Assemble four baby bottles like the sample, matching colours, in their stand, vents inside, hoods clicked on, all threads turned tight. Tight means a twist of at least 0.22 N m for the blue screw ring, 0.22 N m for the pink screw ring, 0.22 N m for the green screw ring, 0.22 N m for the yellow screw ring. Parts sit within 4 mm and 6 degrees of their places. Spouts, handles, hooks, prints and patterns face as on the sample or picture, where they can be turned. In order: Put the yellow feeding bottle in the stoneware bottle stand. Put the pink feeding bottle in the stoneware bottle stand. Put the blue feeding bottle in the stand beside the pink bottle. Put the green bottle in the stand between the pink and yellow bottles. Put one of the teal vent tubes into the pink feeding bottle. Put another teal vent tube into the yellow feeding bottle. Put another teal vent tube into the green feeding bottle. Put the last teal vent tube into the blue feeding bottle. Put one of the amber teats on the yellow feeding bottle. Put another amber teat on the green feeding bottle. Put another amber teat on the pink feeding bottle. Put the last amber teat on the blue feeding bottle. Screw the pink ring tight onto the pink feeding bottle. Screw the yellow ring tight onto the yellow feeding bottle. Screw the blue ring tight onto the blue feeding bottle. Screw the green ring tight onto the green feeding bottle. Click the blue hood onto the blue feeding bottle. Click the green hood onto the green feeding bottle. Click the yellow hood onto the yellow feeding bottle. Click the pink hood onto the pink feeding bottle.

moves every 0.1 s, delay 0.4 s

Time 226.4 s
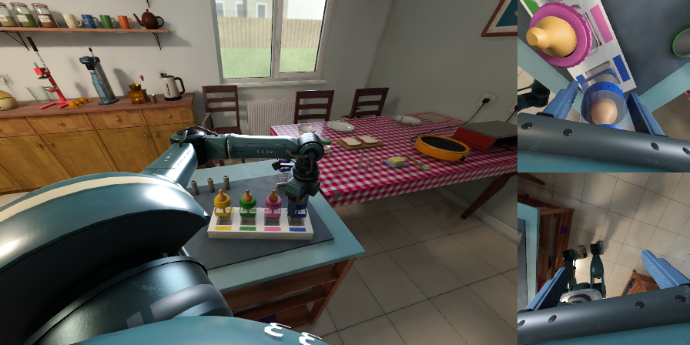C536 R612517242500600500569501428110e589483173 L531607347500600500567500575069e456554350 E546536

L500499500500500500486
hold
hold
hold
hold
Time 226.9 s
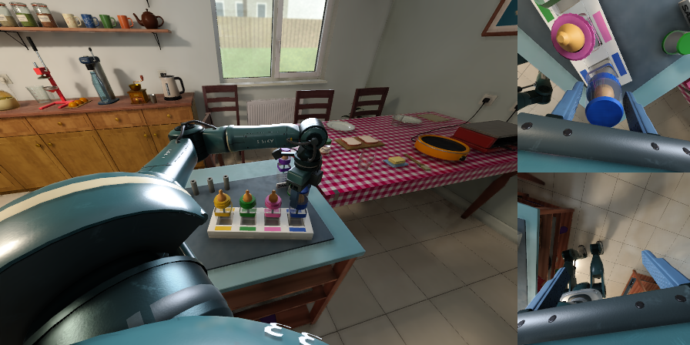C536 R612517242500600500569500428110e589483173 L531599347500600500567500575061e456551350 E546536

L500500500500500500494
L500499500
L500496500
L500494500
L500495500
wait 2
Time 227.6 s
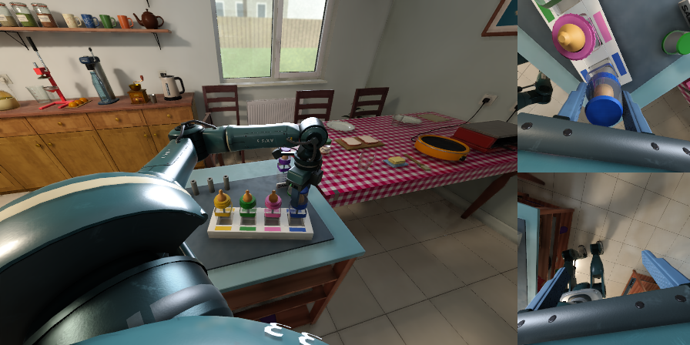C536 R612517242500600500569501428110e589483173 L531598347500600500567500575051e456551351 E546536

hold
L500504500
L500507500500500500510
L500506500
hold
hold
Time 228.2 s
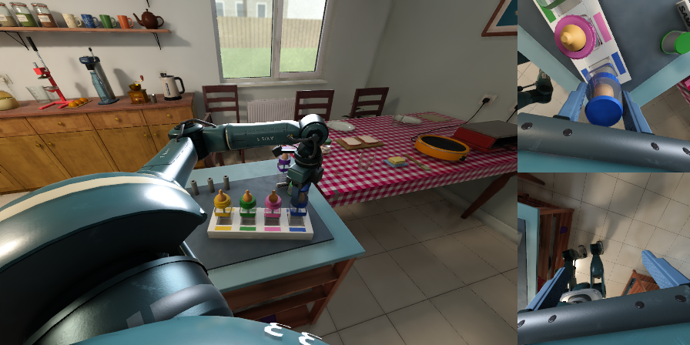C536 R612517242500600500569501428110e589483173 L531597347500600500567500575051e456550351 E546536

L500498500
L500487500
L500474500
L500464502500501500500
L501461506
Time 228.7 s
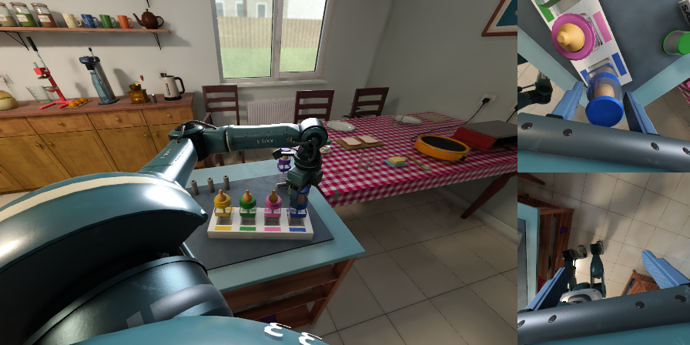C536 R612517242500600500569501428110e589483173 L531598347500600500567500575061e456551351 E546536

L502467518500503501500
L504477531500504501506
L506488542499504500500
L507497548500504500500
L506505550500504500500
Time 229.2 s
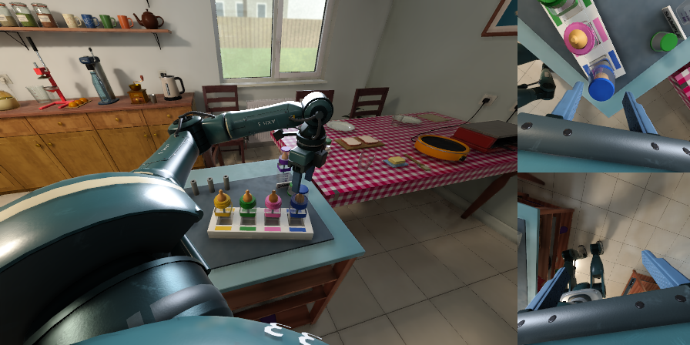C536 R612517242500600500569501428110e589483173 L532583349501600500568499574061e458546351 E546536

L506512548500504500500
L506521545501504500500
L506530540501505500500
L505539531501505500500
L503546521501504500500
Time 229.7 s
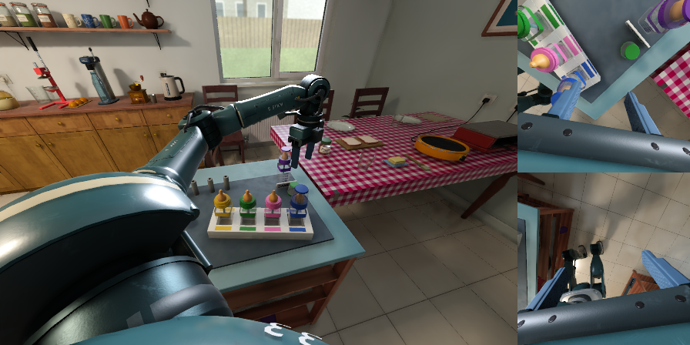C536 R612517242500600501569500428110e589483173 L535580375500600499574501568067e466543351 E546536

L502550511501504499500
L501550504501504499500
L500543501501504500500
L500532501501503500500
L500517500
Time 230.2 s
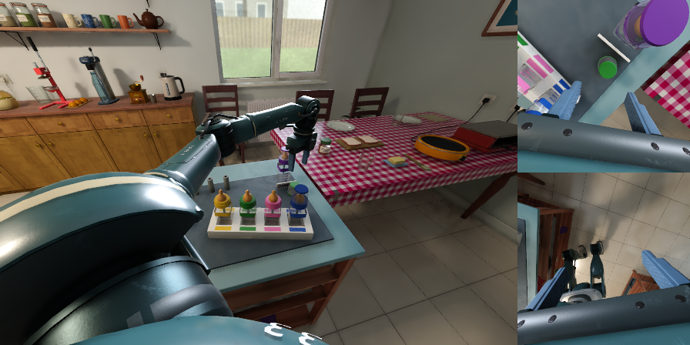C536 R612517242500600501569501428110e589483173 L537601389500600499579500561067e473550350 E546536

L500506500
hold
hold
L501512502
L501525504
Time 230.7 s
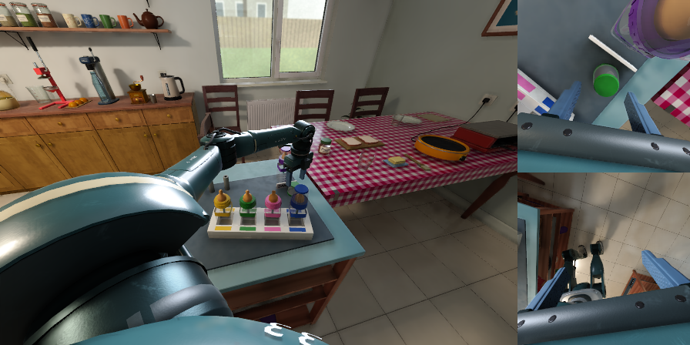C536 R612517242500600500569501428110e589483173 L537615390500600500581500558067e474556349 E546536

L501534503
L500534502
L500524500
L500511500500500500500
L500503500
hold
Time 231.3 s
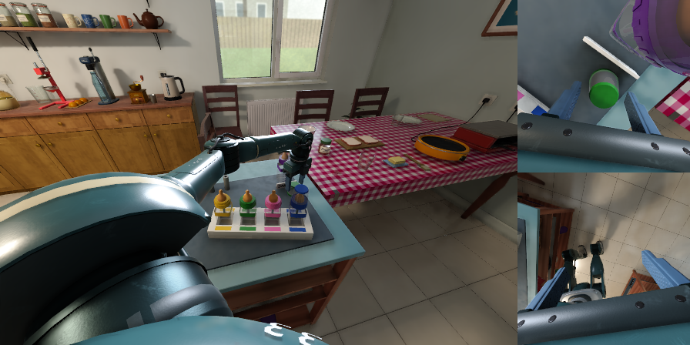C536 R612517242500600500569501428110e589483173 L538624391500600500581500558067e476559348 E546536

L500500500500500500481
hold
hold
hold
hold
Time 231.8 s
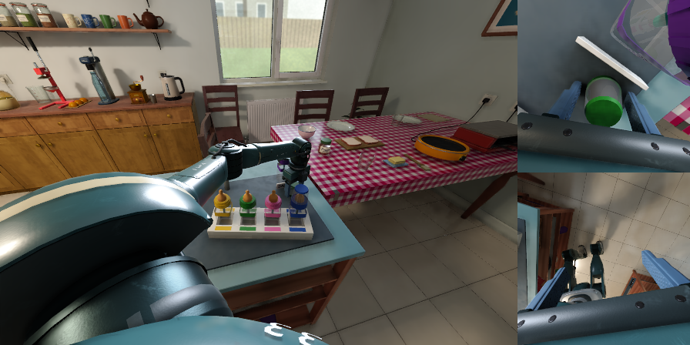C536 R612517242500600500569501428110e589483173 L537631391500600500581500558067e478562347 E546536

L500500500500500500496
hold
hold
L499486499
L496470497500499500500
L489458491
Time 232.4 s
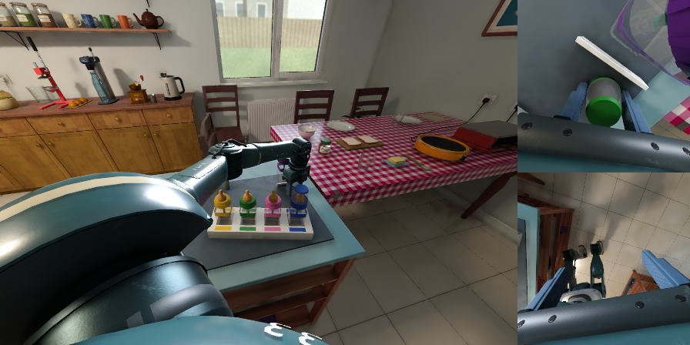C536 R612517242500600500569501428110e589483173 L537631391500600500581500558049e478562347 E546536

L481456483500498500500
L475458477
L471461473499498500500
L468465470499498500500
L466468468499498500500e456485495
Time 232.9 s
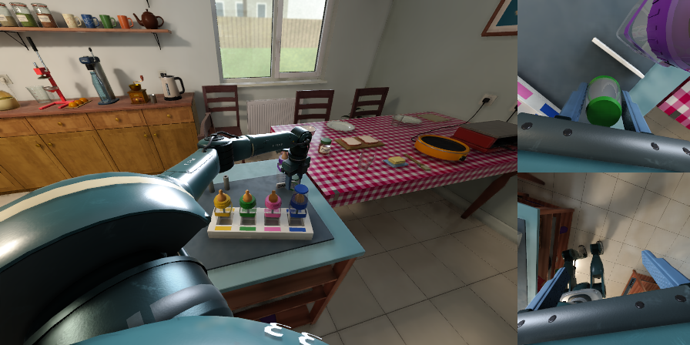C536 R612517242500600500569501428110e589483173 L533615387500600501580500559049e467556350 E546536

L465470467500498501500e459485493
L465472467500498501500
L464474466499498501500
L464474466499498500500
L463477465499498500500
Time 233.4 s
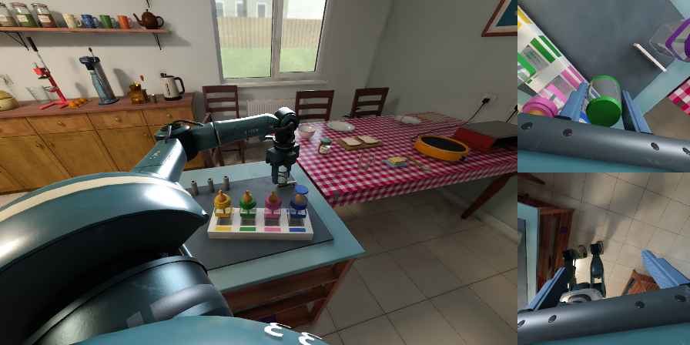C536 R612518242500600500569501428110e589483173 L516598371501600501578499562049e444549349 E546536

L464483466
L471495473499499500500
L479508481
L489520490499499501500
L496525496
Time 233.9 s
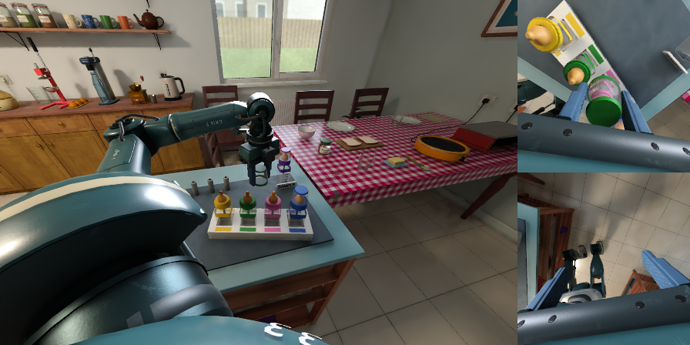C536 R612518242500600500569501428110e589483173 L497585354500600501576499565049e424544341 E546536

L500518499
L500507500
hold
hold
L502505500504500503500
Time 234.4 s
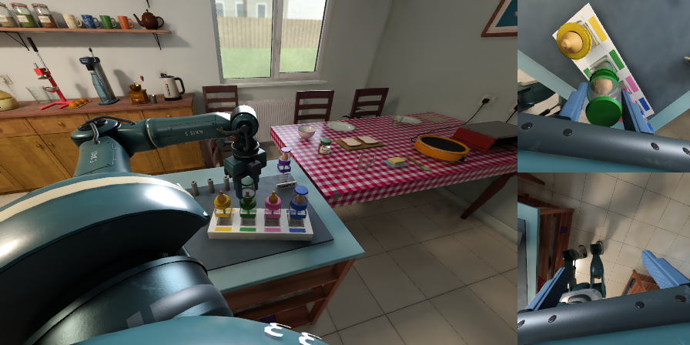C536 R612518242500600500569501428110e589483173 L491593348500600500575500566049e417543336 E546536

L503510499508500507500
L502510499508500507500
L500507500505500504500
L498504502502500502500
L497503503500500500500
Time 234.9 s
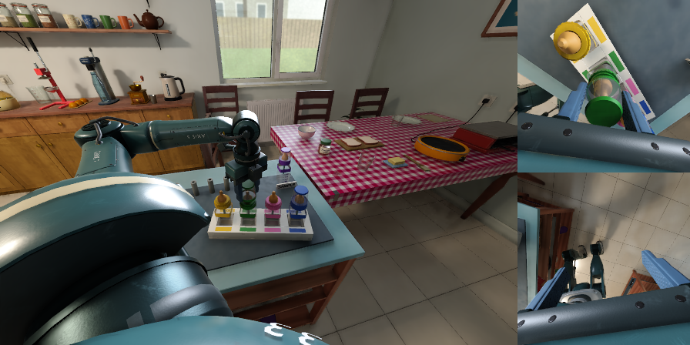C536 R612518242500600500569500428110e589483173 L492595348495600506575500566051e419544338 E546536

L498503502494500495500
L499503501490500491500
L500504500492500493500
L501504499
L501504499
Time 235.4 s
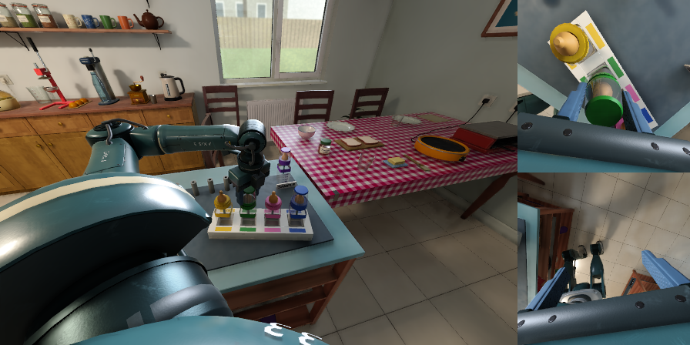C536 R612518242500600501569501428110e589483173 L491598349492599509575500566051e421545339 E546536

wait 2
L500500499
L500496499
L500488500
L500483500
L500488500
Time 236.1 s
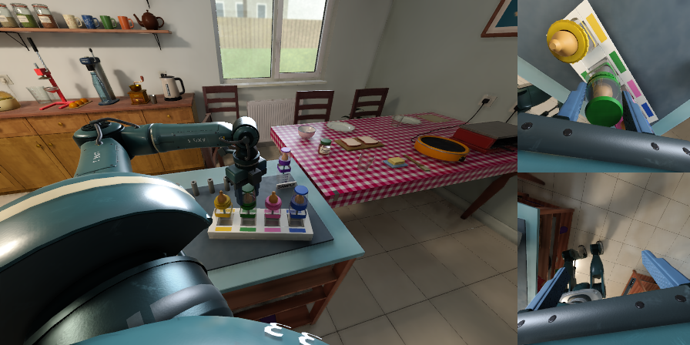C536 R612518242500600501569501428110e589483173 L491598348499600500575501566051e417544336 E546536

hold
hold
hold
L501506499504500503500
L502512499508500507500
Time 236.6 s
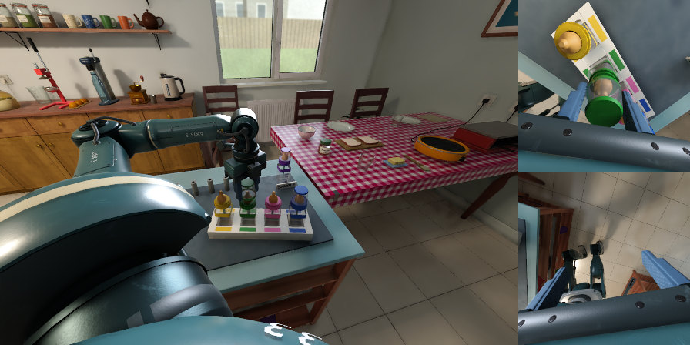C536 R612518242500600501569501428110e589483173 L491593348500600500575500566051e417543336 E546536

L501512499508500507500
L500508500505500504500
L498505502502500502500
L497503503500500500500
L498503502494500495500
L499503501490500491500
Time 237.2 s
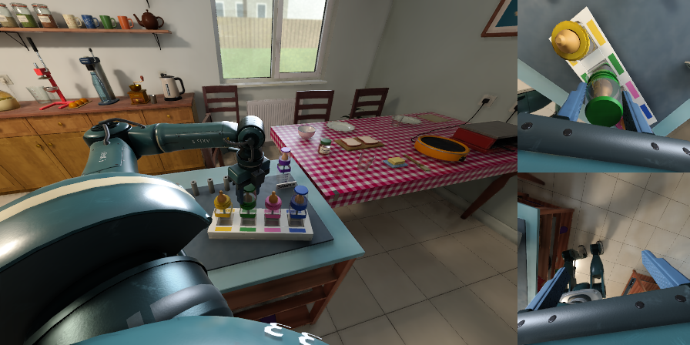C536 R612518242500600500569501428110e589483173 L492597348493599508575500566051e420545338 E546536

L501502500492500493500
L502502498497500497500
L502502498
hold
hold
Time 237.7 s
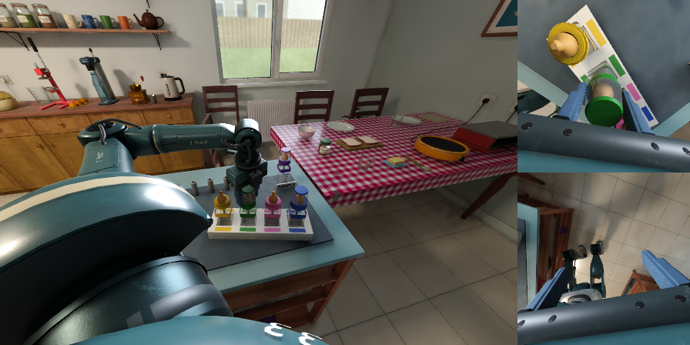C536 R612518242500600500569501428110e589483173 L491599349498600502575500566051e417544336 E546536

L500501500500500500525
hold
hold
hold
hold
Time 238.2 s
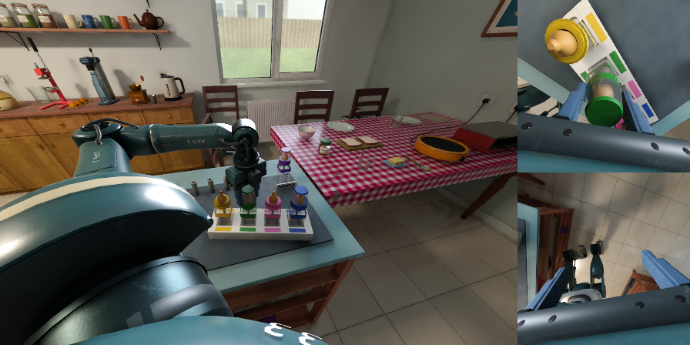C536 R612518242500600500569501428110e589483173 L491599348500600500575500566051e417544336 E546536

hold
L500502500
L500514500
L500525500
L500523500
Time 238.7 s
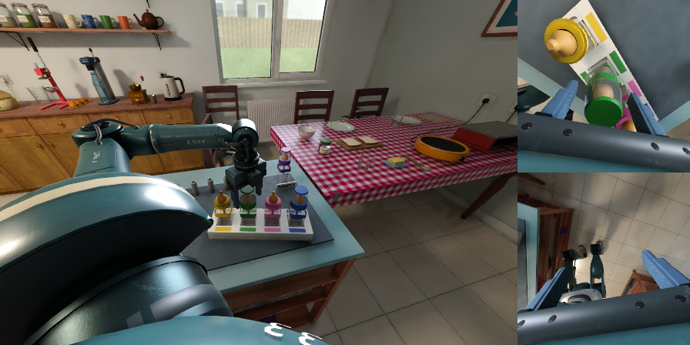C536 R612518242500600500569501428110e589483173 L491599348500600500575500566076e417544336 E546536

L500516500
L500514500
L500516500
L499520500
L499519500
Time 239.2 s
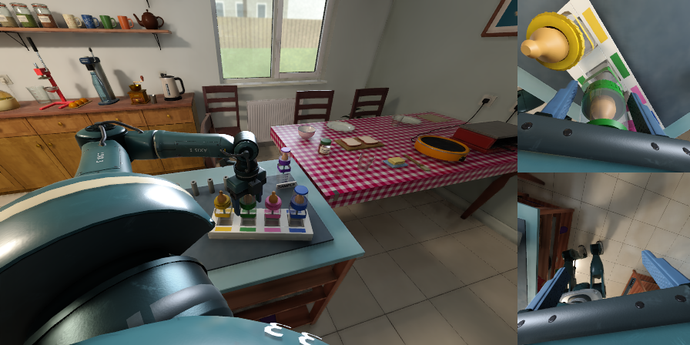C536 R612518242500600500569501428110e589483173 L491608348500600500575500566076e417545336 E546536

L498506499
L498491499498500502485
L499478500
L500469499
L500478499
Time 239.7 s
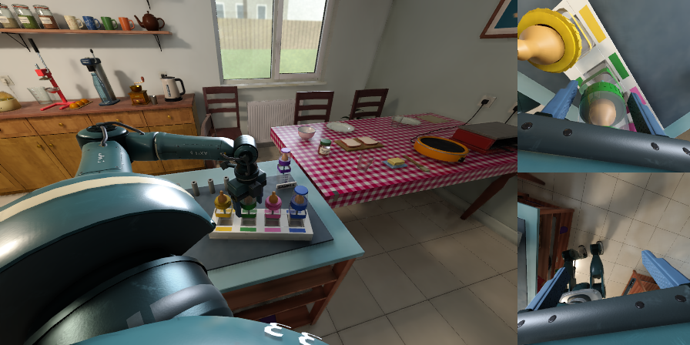C536 R612518242500600501569501428110e589484173 L491609349501600501575499566076e417545337 E546536

hold
L500499501500500500500
hold
L500499500500500500486
hold
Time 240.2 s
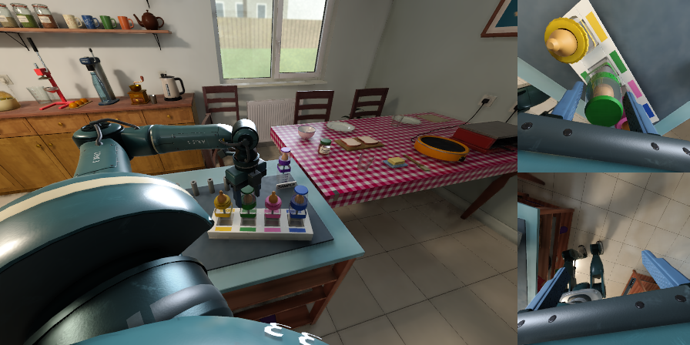C536 R612518242500600500569501428110e589483173 L491599348500600500575500566061e417544336 E546536

hold
hold
hold
L500499500500500500494
L500497500
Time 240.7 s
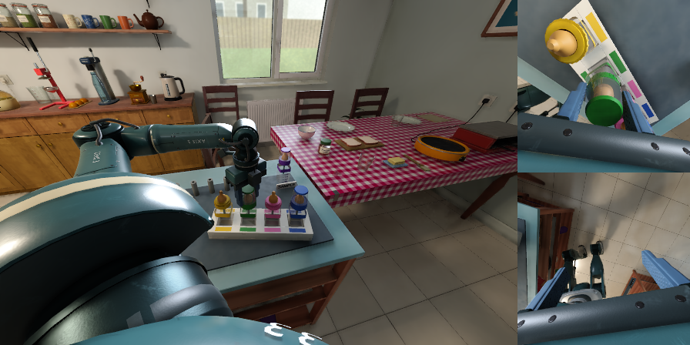C536 R612518242500600500569501428110e589483173 L491599348500600500575500566051e417544336 E546536

L500495500
L500495500
L500497500
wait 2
L500503500
L500507500500500500510
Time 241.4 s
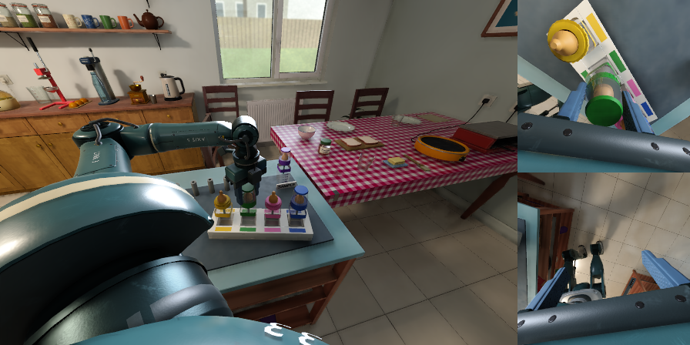C536 R612518242500600500569501428110e589483173 L491597348500600500575500566051e417544336 E546536

hold
L500502500
hold
L500498499
L500487499
L499474500
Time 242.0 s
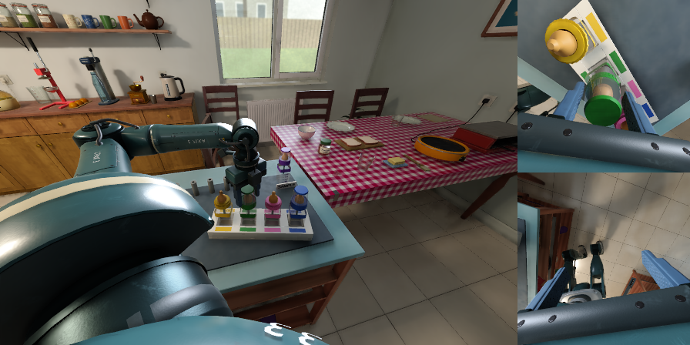C536 R612518242500600500569501428110e589483173 L491599348500600500575500566061e417544336 E546536

L498465501
L494465502500499500500
L481475505500498500500
L467487510500497500500
L457498513500497500500e468493472
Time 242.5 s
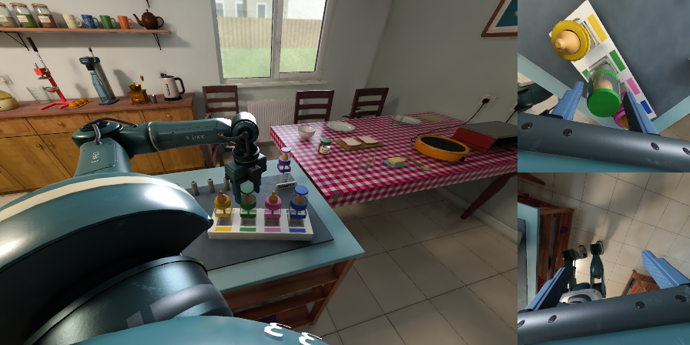C536 R612518242500600500569501428110e589483173 L491592348500600500575500566061e417543336 E546536

L453506515500497500506e468495468
L451509515500497500500
L450509515500497500500
L450509515500497500500
L450509515500497500500
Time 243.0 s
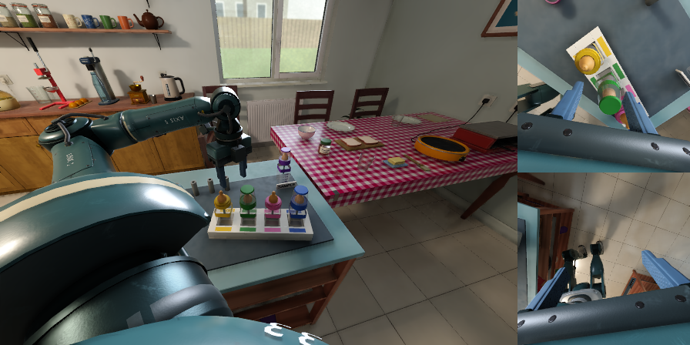C536 R612517242500600501569501428110e589483173 L479582352500600500573500569061e408540328 E546536

L450509515500497501500e486497474
L450509515500496501500e489499478
L451508516500496500500e493499484
L451508516500497500500e494498486
L451509515500497500500e496500490
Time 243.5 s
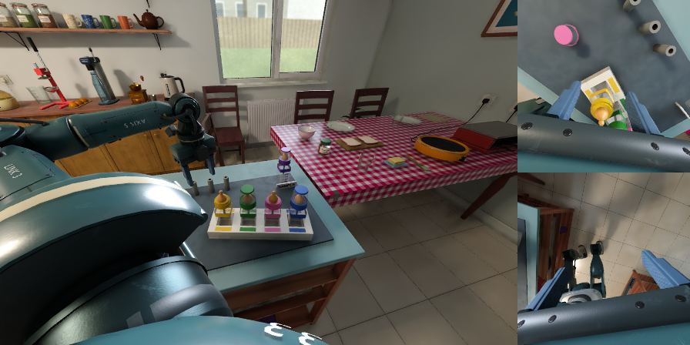C536 R612518242500600500569501428110e589483173 L452587361501600500569499573067e395536311 E546536

L451509515500497500500
L451511515500497500500
L452513515500497501500
L453518515501496501500
L456522514501496500500
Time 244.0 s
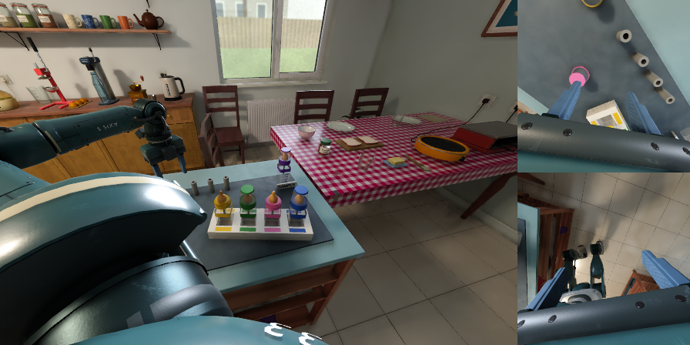C536 R612518242500600501569501428110e589483173 L422592370501600500564500577067e391536301 E546536

L461530513500497500500e504508511
L468536511500497500500e505511513
L480536507e504511511
L491530504501498501500
L498517502
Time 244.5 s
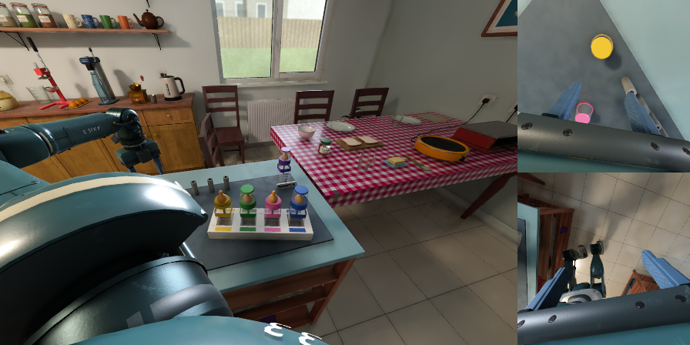C536 R612517242500600501569501428110e589483173 L397602378501600500559500581067e392537304 E546536

L500506500
hold
hold
L500513501
L500527501
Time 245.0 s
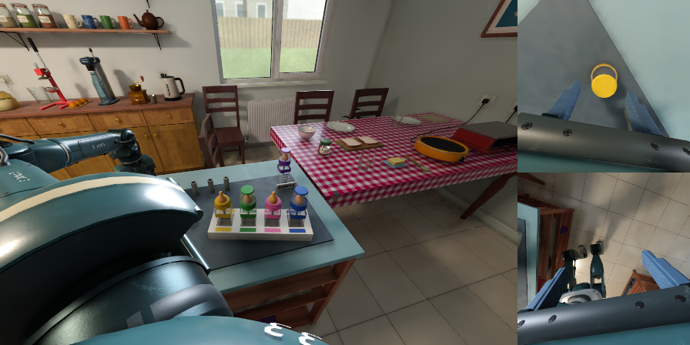C536 R612518242500600500569501428110e589484173 L389617380500600500556500583067e393541308 E546536

L500533501
L500530500
L501520500
L500510500
hold
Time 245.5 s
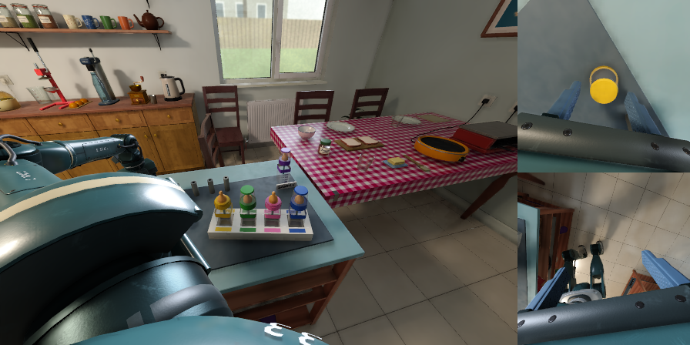C536 R612518242500600501569501428110e589484173 L389622381500600500556500583067e394542310 E546536

hold
L500500500499500500480
hold
hold
hold
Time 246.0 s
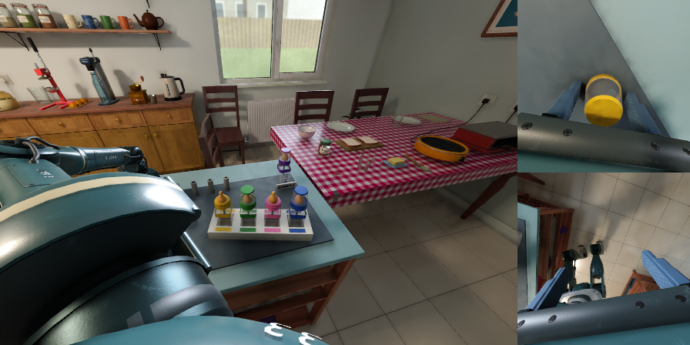C536 R612518242500600501569501428110e589484173 L389632381500600500556500583067e396543313 E546536

hold
hold
L500501500
L500501500500500500497
hold
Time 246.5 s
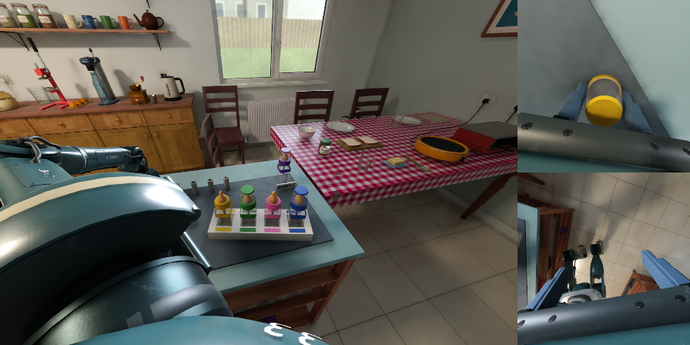C536 R612518242500600500569501428110e589484173 L389632381500600500556500583049e396544314 E546536

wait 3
L503487499500499500500
L507473497
L517464493500499500500e490493480
L529462489500498500500
L537465486
L540470484500498500500
L543474483500498500500
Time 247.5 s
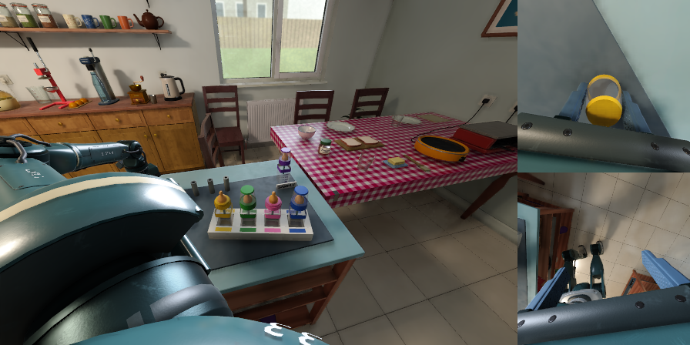C536 R612518242500600500569500428110e589483173 L393622379500600500555500584049e394541309 E546536

L545475483500498500500e497496491
L545477483500498500500e499501497
L545477483499498500500
L545478483499498499500
L546478483500498499500
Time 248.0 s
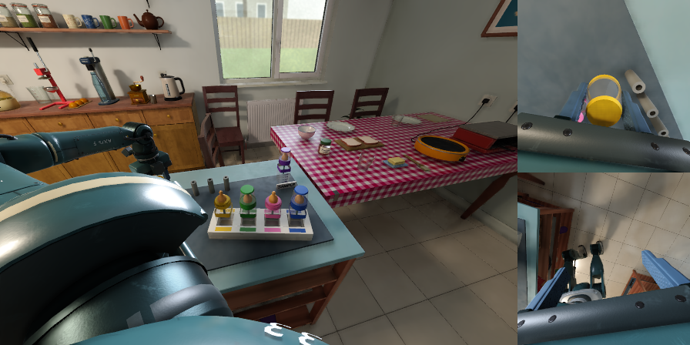C536 R612518242500600500569500428110e589483173 L413607372500600500552500585049e391536301 E546536

L546478483500498500500
L546478483499498500500e506504516
L546479483499498499500e509505520
L546480484500498499500e511505523
L547484483500498500500e514506528
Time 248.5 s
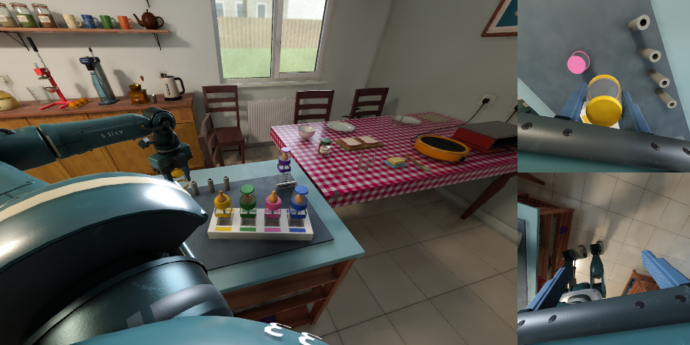C536 R612518242500600500569500428110e589483173 L440593361500600501548500588049e392535303 E546536

L546489483500498500500
L537501486500498500500
L525512491
L513522495
L504525499
